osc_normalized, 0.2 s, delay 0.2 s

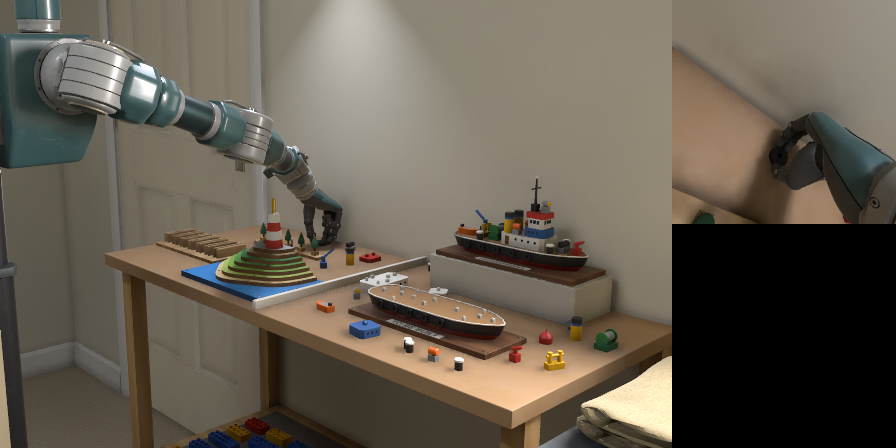R 748 17 815, 0 -1 -100, 100 -5 0, 25, tips 15 26 124, 24 66 125, 7 65 125, -10 41 60, -21 41 54. Base. Camera -616 -1377 1279, 70 69 -21, 70 -71 0

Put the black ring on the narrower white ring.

[-0.004, -0.001, 0.077, 0.001, 0.002, 0.007, 0.79, 0.000, 0.000, 0.000, 0.000, 0.000, 0.000, 0.000, 0.000, 0.000, 0.000, 0.001, -0.008, -0.002, 0.000, -0.008, 0.000, 0.000, 0.000]
